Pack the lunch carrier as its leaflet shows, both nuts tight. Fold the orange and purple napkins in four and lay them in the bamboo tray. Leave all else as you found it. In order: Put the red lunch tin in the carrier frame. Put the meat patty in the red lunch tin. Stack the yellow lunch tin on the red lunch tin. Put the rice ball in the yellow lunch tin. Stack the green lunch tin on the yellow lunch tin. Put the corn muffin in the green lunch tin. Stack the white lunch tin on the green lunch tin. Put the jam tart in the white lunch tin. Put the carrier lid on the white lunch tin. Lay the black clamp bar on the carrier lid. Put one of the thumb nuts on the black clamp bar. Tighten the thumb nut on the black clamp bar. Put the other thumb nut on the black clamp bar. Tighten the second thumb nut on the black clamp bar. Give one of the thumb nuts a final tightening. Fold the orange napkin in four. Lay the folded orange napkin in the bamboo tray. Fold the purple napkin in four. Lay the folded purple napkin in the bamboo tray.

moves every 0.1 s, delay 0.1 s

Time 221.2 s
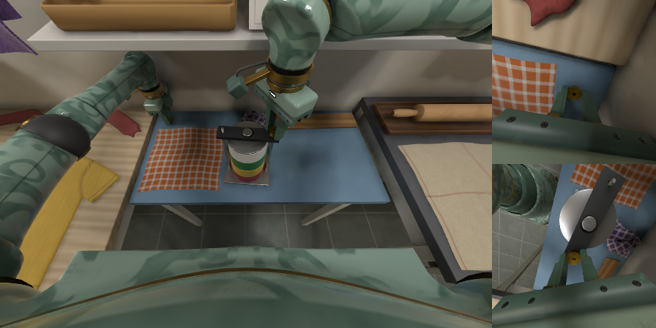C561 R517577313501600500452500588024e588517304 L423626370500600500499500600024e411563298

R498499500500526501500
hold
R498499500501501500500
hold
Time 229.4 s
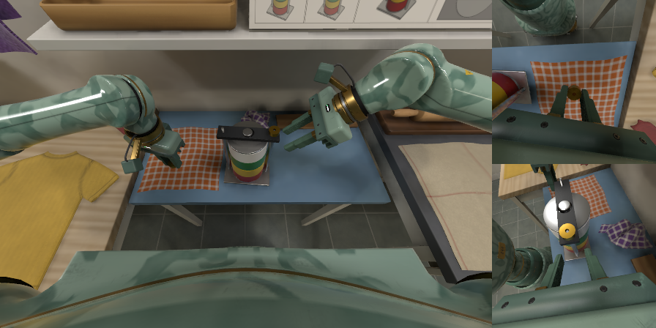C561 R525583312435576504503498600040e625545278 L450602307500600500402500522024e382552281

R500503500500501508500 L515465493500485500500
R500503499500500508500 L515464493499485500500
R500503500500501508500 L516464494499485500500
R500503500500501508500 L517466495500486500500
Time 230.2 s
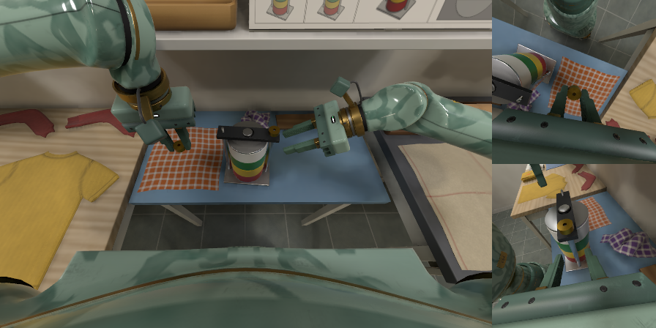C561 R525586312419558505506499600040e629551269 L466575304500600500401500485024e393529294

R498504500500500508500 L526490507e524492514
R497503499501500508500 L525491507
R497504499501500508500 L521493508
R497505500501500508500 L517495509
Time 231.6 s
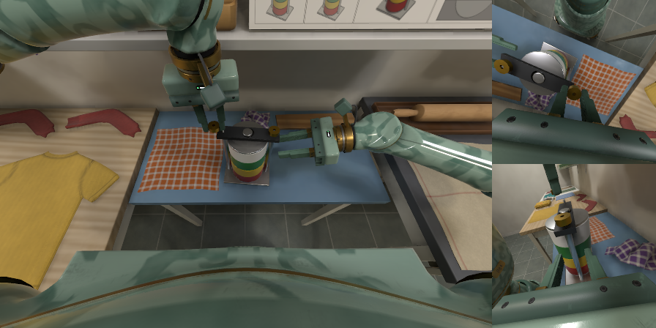C561 R522591313406534506507500600040e628561263 L484570312500600500401500485024e412523304

R496500500 L502500502
R495500499 L503501503
R494500499 L504502503
R493500499 L505502504
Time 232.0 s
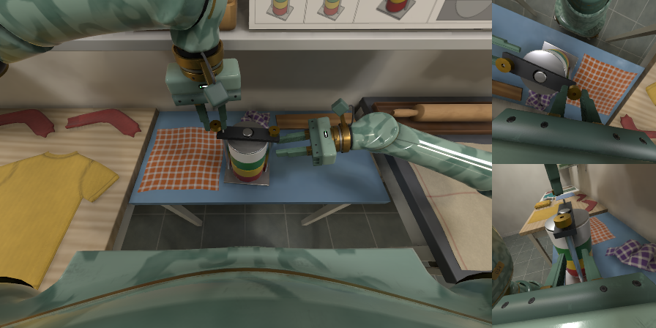C561 R520591312406534506507500600030e628562264 L485571314500600500401500485024e413524304

R492500499 L505501504
R492501499 L504502504500500499500
R493501499 L503502503
R495500499 L503501502
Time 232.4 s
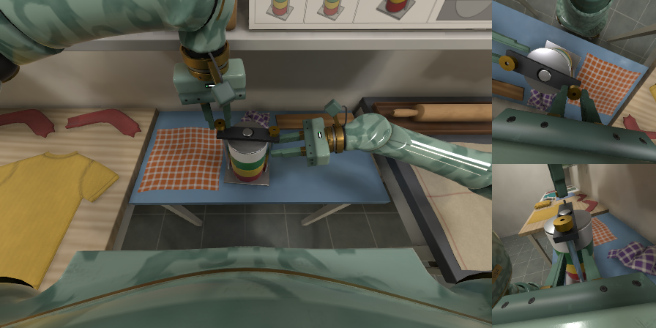C561 R517591312406534506507500600030e626563266 L487572316500600499401500485024e415525305

R496500499 L502501501
hold
hold
R500499500
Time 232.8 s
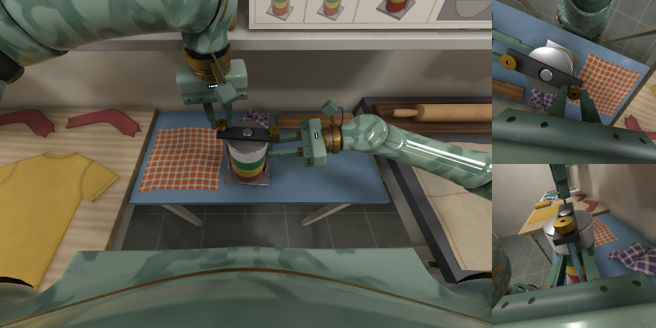C561 R515592312406534506507500600030e625564267 L487572316500600500401500485024e415525305

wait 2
R500500499500500500495 L500499500
hold
R500499500500500500495
R500499500
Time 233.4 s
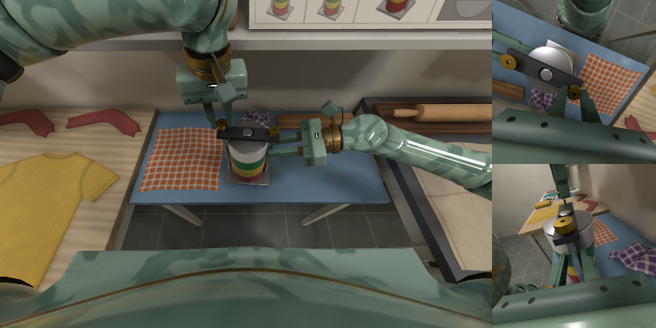C561 R515592312406534506507500600025e625564267 L487572316501600500401500485024e415525305

R500499500500500500495
R500500499
R500500499500500500495
hold
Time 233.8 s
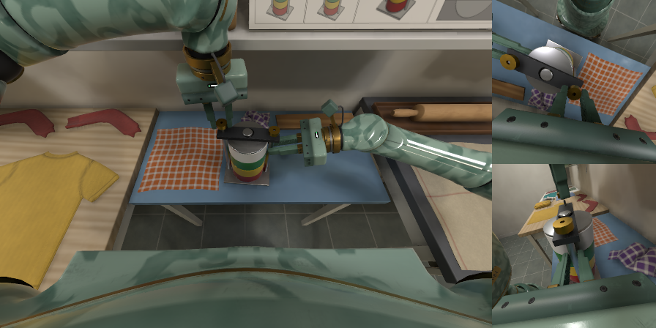C561 R515591312406534506507500600016e625564267 L487572316501600500401500485024e415525305

R500499499500500500496
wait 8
L500500498
hold
L500501498
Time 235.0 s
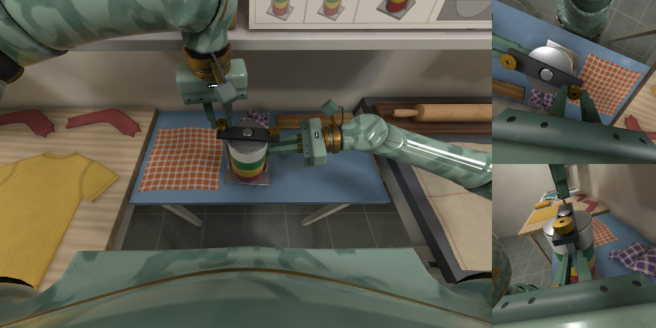C561 R515591312406534506507500600013e625564267 L487572316501600500401500485024e415525305

hold
L500501499
L500502500
L500502499
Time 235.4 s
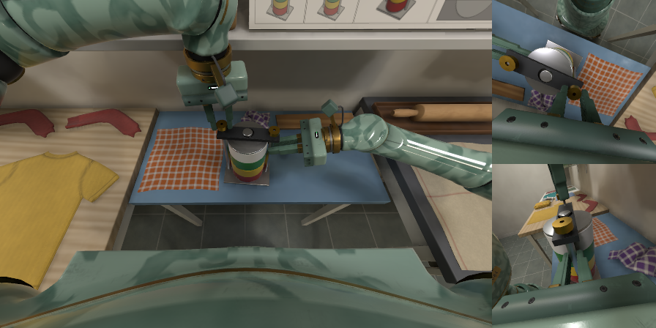C561 R515591312406534506507500600013e625564267 L487573316501600500401500485024e415526305

L500502499e501505501
L500502499
L500502499
L500501499
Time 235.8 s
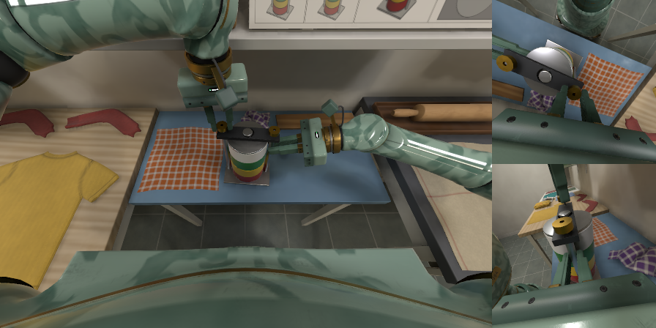C561 R515591312406534506507500600013e626563267 L487574316500600500401500485024e415527305

hold
L500500499
L500500499
hold
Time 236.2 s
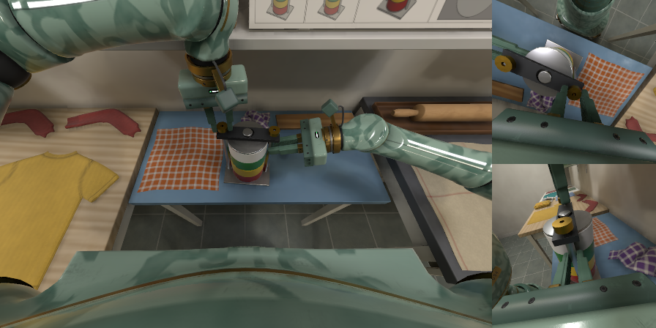C561 R515591312406534506507500600013e626563267 L487575316500600500401500485024e415528305

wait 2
L500500499
L500501499500503500500
L500501499500519500500
L500501499500536500500e503516502
L500501499500544500500
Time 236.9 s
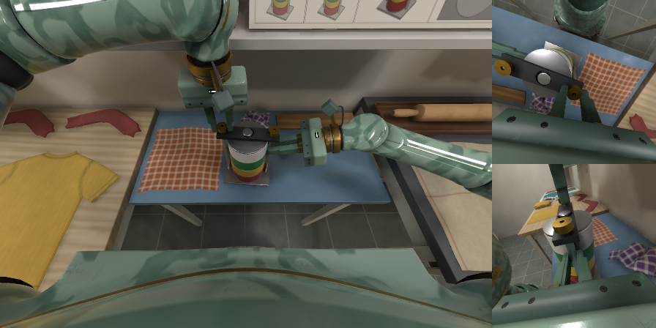C561 R515591312406534506507500600013e625563267 L487575316500600500400500497024e416529305

L500501499500546500500e504521502
L500501499500546500500
L500501499500546499500
L500500500501546499500
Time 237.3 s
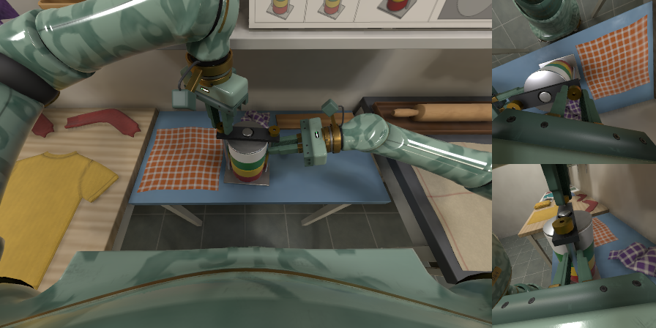C561 R515591312406534506507500600013e625563267 L487575316500600499421500561024e417537306

L500500500501546500500
L499500500500546500500e501505500
L499500500500545500500e498499499
L499500500501545500500e499498499
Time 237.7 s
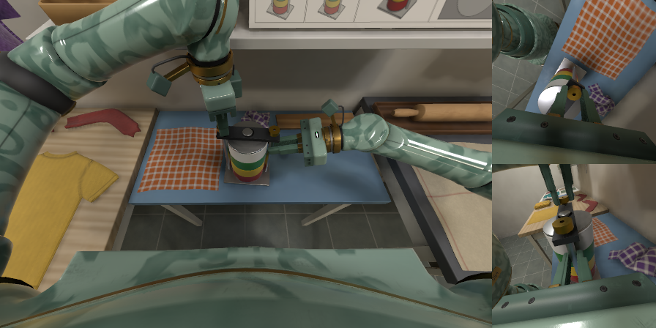C561 R515591312406534506507500600013e626563267 L488575315500600499479501598024e418541306

L499500500501542500500e499499500
L499500501500526500500
hold
L499500501501501500500
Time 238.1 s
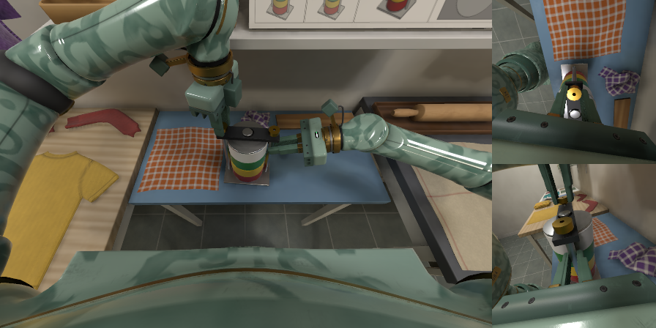C561 R515591312406534507507500600013e625563267 L487575315500600499535501594024e418541306

hold
L499500501501499500512
hold
hold
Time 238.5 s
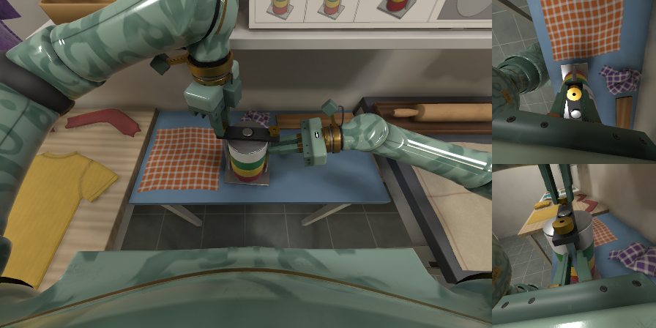C561 R515591312406534507507500600013e625563267 L487575316500600500537500593035e418541306

L500500499500500500500
L500500499500497500500
L500499499500479500500
L500499499500460500500
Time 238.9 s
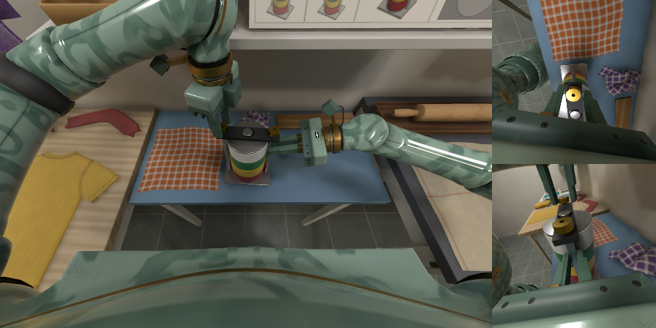C561 R515591312406534506507500600013e626563267 L487575316500600500535500594036e418541306

L500499499500453500500e496481499
L500499499500452500500
L500499499500452500500
L500499499500452500500e498481498
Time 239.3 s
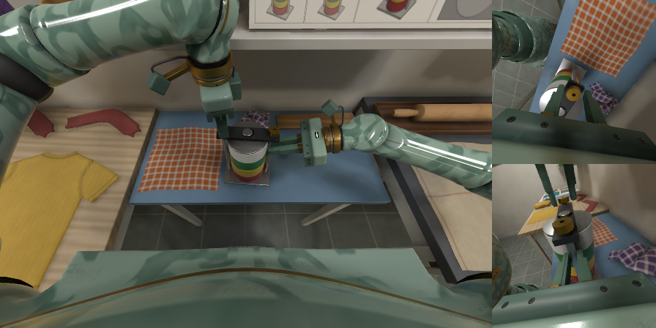C561 R515591312406534506507500600013e626563267 L487575316500600500469500595036e416533306

L500500499499451500500
L500500499499451500500
L500499499500452500500e499482497
L500499499500452500500
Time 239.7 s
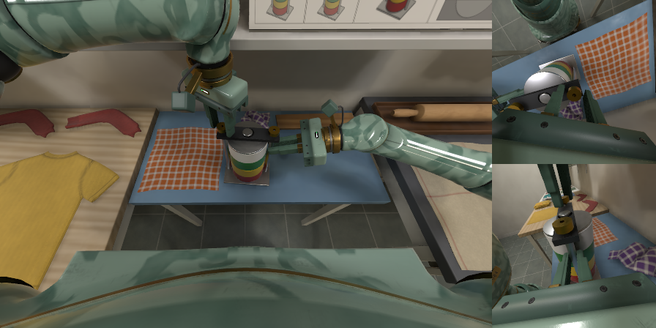C561 R515591312406534506507500600013e625564267 L487575316500600499417500556036e415524305

L500499499500452500500
L500499499500452500500
L500499499500452500500e502483496
L500499499500455500500
